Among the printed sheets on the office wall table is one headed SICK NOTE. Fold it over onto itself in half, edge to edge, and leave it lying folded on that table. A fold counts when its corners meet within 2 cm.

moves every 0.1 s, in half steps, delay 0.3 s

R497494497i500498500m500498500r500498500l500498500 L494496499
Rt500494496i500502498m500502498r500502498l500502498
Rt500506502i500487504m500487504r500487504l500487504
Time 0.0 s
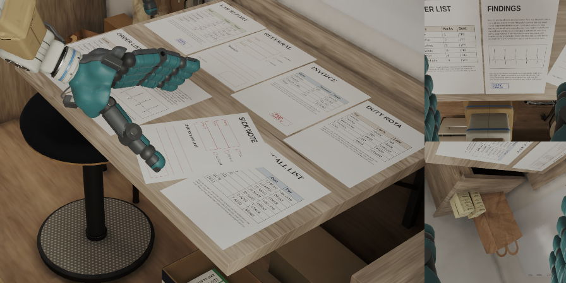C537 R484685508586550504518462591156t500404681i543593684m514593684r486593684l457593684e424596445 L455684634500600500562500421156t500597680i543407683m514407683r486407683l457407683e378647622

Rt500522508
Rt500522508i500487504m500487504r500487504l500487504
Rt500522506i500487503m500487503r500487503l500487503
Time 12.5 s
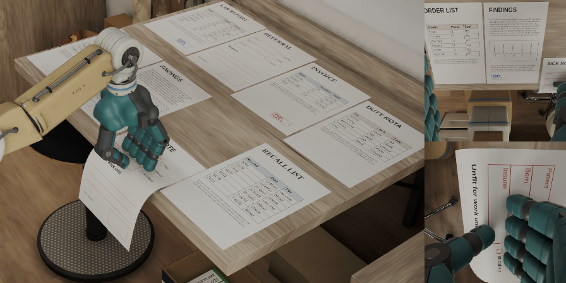C537 R462742548504600504579494562017t500482679i543525683m514525683r486525683l457525683e399692491 L455665634500600500562500421156t500597680i543407683m514407683r486407683l457407683e378626621

R493512498519500477500m500504500
R494510499519500477500i500501500
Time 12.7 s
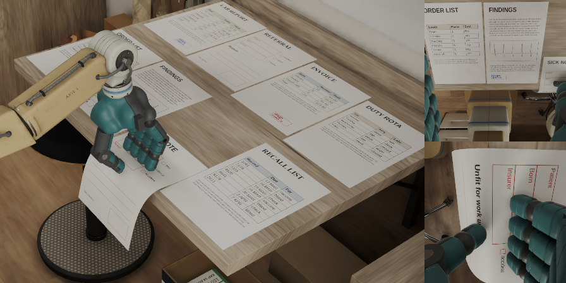C537 R462742548510599508578488561031t500472680i543529683m514529683r486529683l457529683e397693489 L455665634500600500562500421156t500597680i543407683m514407683r486407683l457407683e378626621

R495510497519500475500i500499500
R496508499519500475500t500502499i500500501m500501500r500501500l500500501
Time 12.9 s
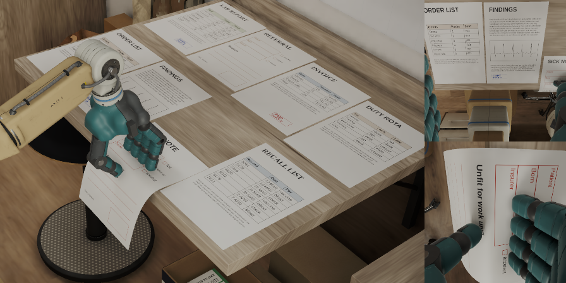C537 R462743547519597515576476560037t500468680i543531683m514531683r486531683l457531683e390694484 L455665634500600500562500421156t500597680i543407683m514407683r486407683l457407683e378626621

R496508499519500475500t500505499i500499500m500499500r500499500l500499500
R496508499521500474500t500508499i500498500m500498500r500498500l500498500
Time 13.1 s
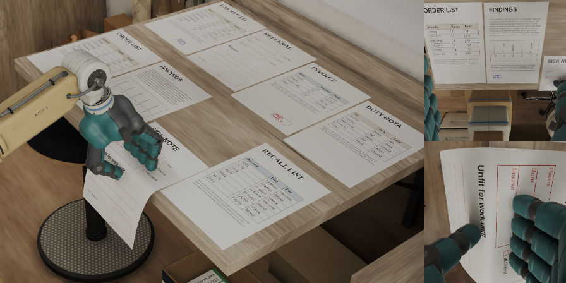C537 R462745547527594522574465558039t500467680i543532683m514532683r486532683l457532683e384695480 L455665634500600500562500421156t500597680i543407683m514407683r486407683l457407683e378626621

R496506499521500474500t500507499
R498506500521500474500i500498500m500498500r500498500l500498500
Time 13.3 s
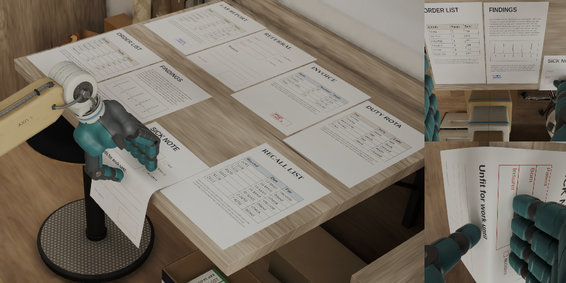C537 R462746547536589528570454555038t500468680i543532683m514532683r486532683l457532683e376696476 L455665634500600500562500421156t500597680i543407683m514407683r486407683l457407683e378626621

R499506502519500477500t500502500i500498500l500498500
R501502504513500485500t500501500
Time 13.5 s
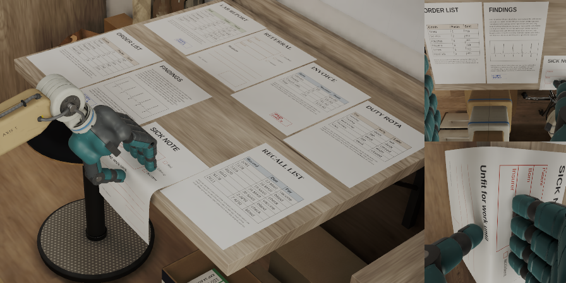C537 R462747547544583535565444551034t500471679i543531683m514531683r486531683l457531683e369695473 L455665634500600500562500421156t500597680i543407683m514407683r486407683l457407683e378626621

Rt500500501i500499500l500499500
R505500505t500499501
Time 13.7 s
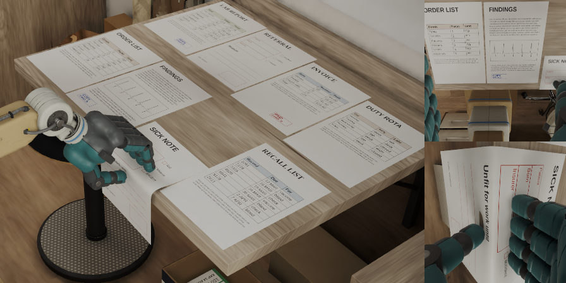C537 R461747547551576540560435547032t500472679i543530683m514530683r486530683l457530683e363695471 L455665634500600500562500421156t500597680i543407683m514407683r486407683l457407683e378626621

hold
Rt500498501
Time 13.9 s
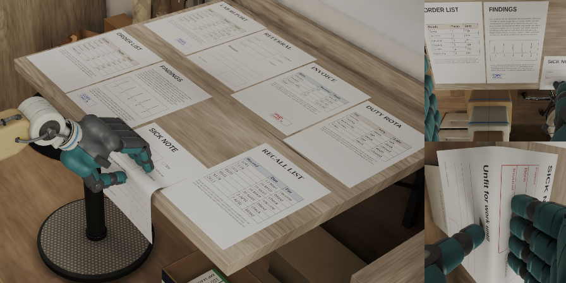C537 R461748547554573543557431545031t500473679i543530683m514530683r486530683l457530683e359694470 L455665634500600500562500421156t500597680i543407683m514407683r486407683l457407683e378626621

hold
hold
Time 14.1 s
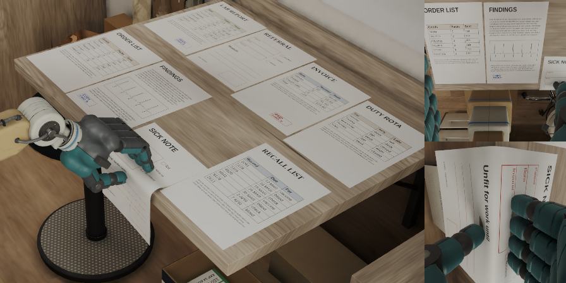C537 R461748547554573543557431545032t500472679i543530683m514530683r486530683l457530683e359694470 L455665634500600500562500421156t500597680i543407683m514407683r486407683l457407683e378625621

hold
R503500505
R503498505t500502500i500499500m500499500r500499500l500499500
R503498503t500503500
R501496504
hold
R501496504i500499500m500499500r500499500l500499500
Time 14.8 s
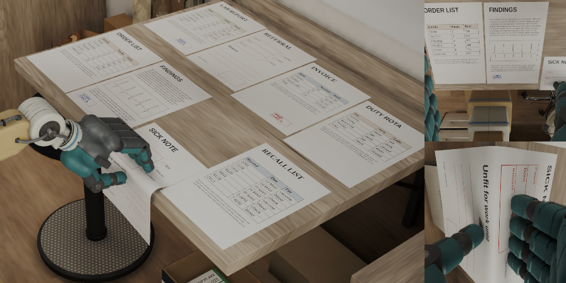C537 R461748547554572543557431545032t500472679i543529683m514529683r486529683l457529683e359694470 L455665634500600500562500421156t500597680i543407683m514407683r486407683l457407683e378625621

R501494504
R500494502t500504500i500498500r500498500l500498500
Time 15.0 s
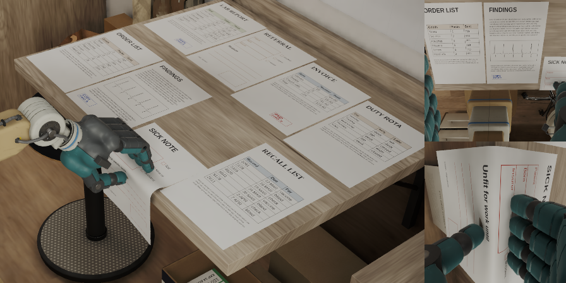C537 R461748547554572543557431545032t500472679i543529683m514529683r486529683l457529683e359694470 L455665634500600500562500421156t500597680i543407683m514407683r486407683l457407683e378625621

R499492502t500505499m500498499
R499492502t500506499
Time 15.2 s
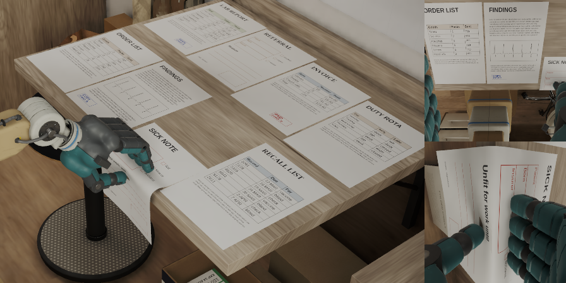C537 R461748546554572543557431545032t500472679i543529683m514529683r486529683l457529683e358694470 L455665634500600500562500421156t500597680i543407683m514407683r486407683l457407683e378626621

R499492502t500506498i500498499m500498499r500498499l500498499
R498490500t500507498i500497499m500497499r500497499l500497499
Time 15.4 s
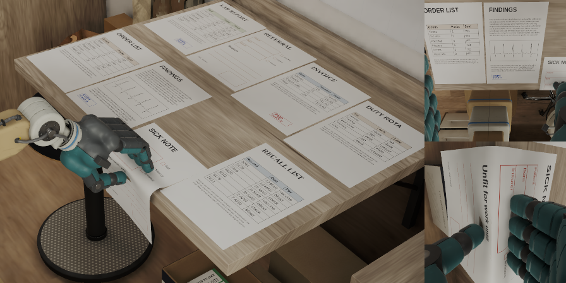C537 R461747546554572543557431545031t500472680i543529683m514529683r486529683l457529683e358694469 L455665634500600500562500421156t500597680i543407683m514407683r486407683l457407683e378626621

R498490500t500507498
R498490500i500498500m500498500r500498500l500498500
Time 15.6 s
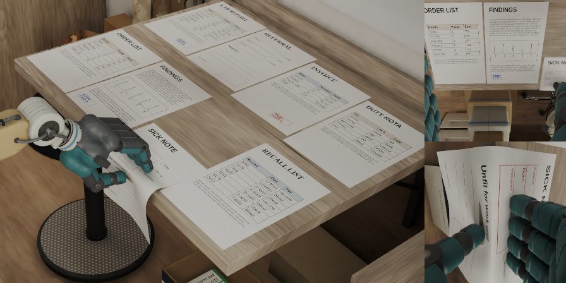C537 R461747546554572543557431545029t500473680i543528683m514528683r486528683l457528683e358694469 L455665634500600500562500421156t500597680i543407683m514407683r486407683l457407683e378626621

Rt500506499i500498500m500498500r500498500l500498500
R496492501t500507499i500497500m500498500r500498500l500497500
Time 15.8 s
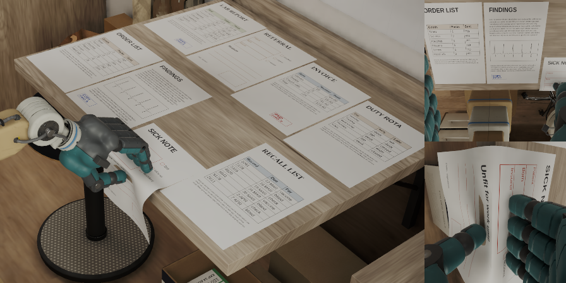C537 R460747546554572543557431545026t500475679i543527683m514527683r486527683l457527683e358694469 L455665634500600500562500421156t500597680i543407683m514407683r486407683l457407683e378626621

R496490501t500507498m500497500r500497500
R496490501t500507498i500497500m500497500r500497500l500497500
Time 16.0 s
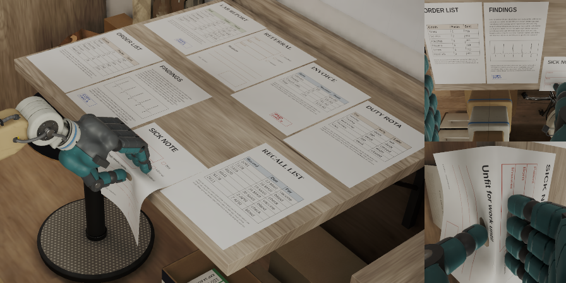C537 R460746546554572543557431545023t500477678i543525682m514525682r486525682l457525682e358694469 L455665634500600500562500421156t500597680i543407683m514407683r486407683l457407683e378626621

Rt500507498i500496500m500496500r500496500l500496500
Rt500508498i500496499m500496499r500496499l500496499
